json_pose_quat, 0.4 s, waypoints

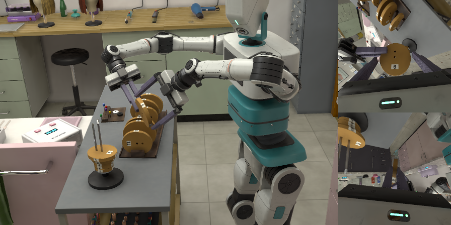R 528 35 273, -26 77 -58, -96 -15 24, 14. L 509 87 280, 63 -40 -67, -27 69 -67, 128. Base. Camera 725 1531 994, -18 -88 -45, -97 23 -6
{"right": {"position": [0.528, 0.035, 0.273], "rotation": [0.207, -0.638, 0.620, 0.408], "gripper": 0.014}, "left": {"position": [0.509, 0.087, 0.280], "rotation": [0.272, -0.249, 0.879, -0.303], "gripper": 0.128}, "base": [0.000, 0.000, 0.000]}

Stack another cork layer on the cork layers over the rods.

{"right": {"position": [0.527, 0.035, 0.274], "rotation": [0.207, -0.638, 0.619, 0.409], "gripper": 0.000}, "left": {"position": [0.514, 0.084, 0.274], "rotation": [0.273, -0.249, 0.878, -0.304]}}
